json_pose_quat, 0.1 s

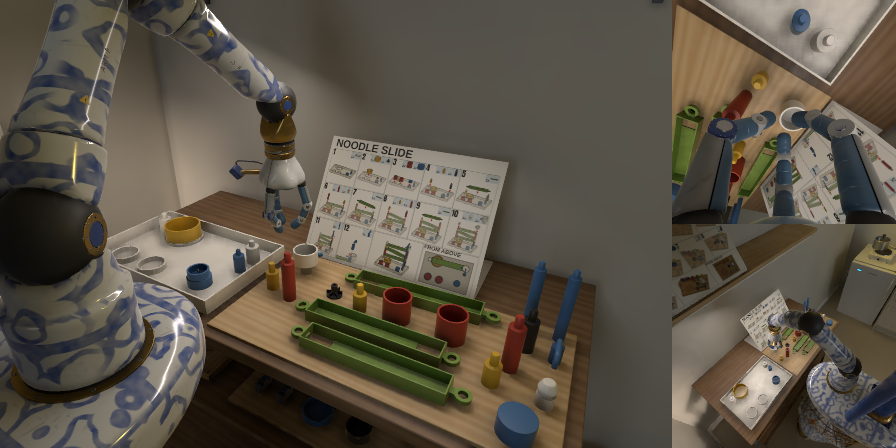R 517 24 145, 3 1 -100, 100 -1 3, 22, tips 0 -20 146, 16 9 146, -16 9 146. Base. Camera -151 -484 554, 78 45 -44, 50 -87 0
{"arm": {"position": [0.517, 0.024, 0.145], "rotation": [0.009, 0.710, 0.704, 0.014], "gripper": 0.022, "thumb": [0.000, -0.020, 0.146], "index": [0.016, 0.009, 0.146], "middle": [-0.016, 0.009, 0.146]}, "base": [0.000, 0.000, 0.000]}

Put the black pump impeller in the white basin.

{"arm": {"position": [0.515, -0.028, 0.147], "rotation": [0.009, 0.710, 0.704, 0.006], "gripper": 0.026, "thumb": [0.000, -0.021, 0.147], "index": [0.019, 0.011, 0.147], "middle": [-0.018, 0.010, 0.146]}}
